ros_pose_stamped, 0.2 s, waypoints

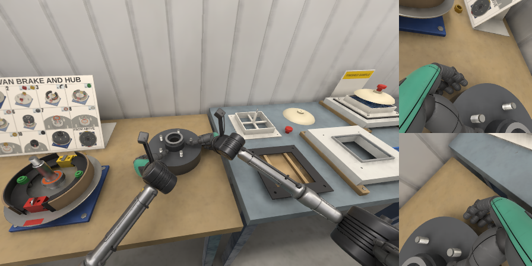R 618 -74 56, 45 76 -47, 67 -63 -38, 74, tips 15 2 124, 21 91 125, 4 91 125, -13 92 121, -27 91 109. L 557 86 56, 84 -29 -46, -11 -92 37, 74, tips 15 -2 124, 21 -91 125, 4 -92 125, -12 -92 122, -27 -93 108. Base. Head -8 32. Camera 151 -13 490, 76 -12 -64, -14 -99 2
right_pose: {position: {x: 0.6181, y: -0.0745, z: 0.0556}, orientation: {x: -0.821, y: -0.248, z: -0.379, w: 0.349}}
right_gripper: {position: 0.0743}
right_thumb: {thumb_x: 0.0152, thumb_y: 0.0020, thumb_z: 0.1242}
right_index: {index_x: 0.0212, index_y: 0.0913, index_z: 0.1251}
right_middle: {middle_x: 0.0039, middle_y: 0.0913, middle_z: 0.1251}
right_ring: {ring_x: -0.0126, ring_y: 0.0918, ring_z: 0.1215}
right_little: {little_x: -0.0267, little_y: 0.0908, little_z: 0.1086}
left_pose: {position: {x: 0.5566, y: 0.0864, z: 0.0558}, orientation: {x: 0.854, y: 0.045, z: 0.482, w: 0.193}}
left_gripper: {position: 0.0742}
left_thumb: {thumb_x: 0.0152, thumb_y: -0.0024, thumb_z: 0.1243}
left_index: {index_x: 0.0210, index_y: -0.0914, index_z: 0.1253}
left_middle: {middle_x: 0.0040, middle_y: -0.0916, middle_z: 0.1251}
left_ring: {ring_x: -0.0122, ring_y: -0.0924, ring_z: 0.1216}
left_little: {little_x: -0.0274, little_y: -0.0925, little_z: 0.1080}
base: {forward: 0.0000, left: 0.0000, turn_left: 0.000}
head: {pan: -0.145, tilt: 0.554}

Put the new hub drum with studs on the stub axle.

right_pose: {position: {x: 0.6261, y: -0.0696, z: 0.0522}, orientation: {x: -0.821, y: -0.247, z: -0.379, w: 0.349}}
right_gripper: {position: 0.0741}
right_thumb: {thumb_x: 0.0153, thumb_y: 0.0027, thumb_z: 0.1242}
right_index: {index_x: 0.0212, index_y: 0.0907, index_z: 0.1251}
right_middle: {middle_x: 0.0041, middle_y: 0.0910, middle_z: 0.1251}
right_ring: {ring_x: -0.0126, ring_y: 0.0917, ring_z: 0.1214}
right_little: {little_x: -0.0272, little_y: 0.0925, little_z: 0.1081}
left_pose: {position: {x: 0.5661, y: 0.0881, z: 0.0524}, orientation: {x: 0.854, y: 0.045, z: 0.481, w: 0.193}}
left_thumb: {thumb_x: 0.0153, thumb_y: -0.0023, thumb_z: 0.1243}
left_index: {index_x: 0.0210, index_y: -0.0921, index_z: 0.1253}
left_ring: {ring_x: -0.0123, ring_y: -0.0922, ring_z: 0.1217}
left_little: {little_x: -0.0273, little_y: -0.0928, little_z: 0.1075}
base: {forward: 0.0002, left: 0.0002, turn_left: 0.000}
